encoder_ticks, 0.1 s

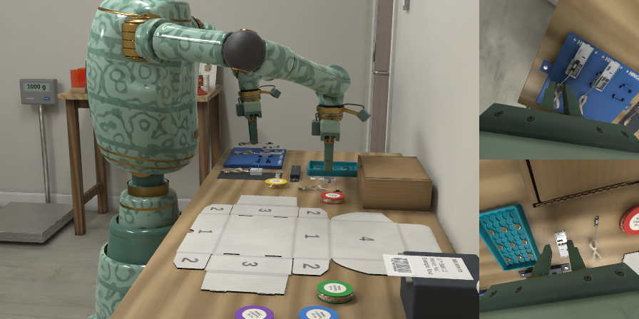R joints 97 35 -107 86 -115 86 25, 537 -200 867, -1 0 -100, 2 -100 0, 30. L joints 75 32 -93 135 98 -115 -25, 312 93 866, 9 0 -100, 25 -97 3, 17. Torso joints 303. Base. Camera 517 -1731 1252, -13 96 -24, 99 13 0
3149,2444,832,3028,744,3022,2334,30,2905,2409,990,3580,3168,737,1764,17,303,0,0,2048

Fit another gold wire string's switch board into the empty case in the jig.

3140,2446,829,3017,740,3011,2329,30,2896,2408,982,3586,3151,737,1773,0,303,0,0,2048
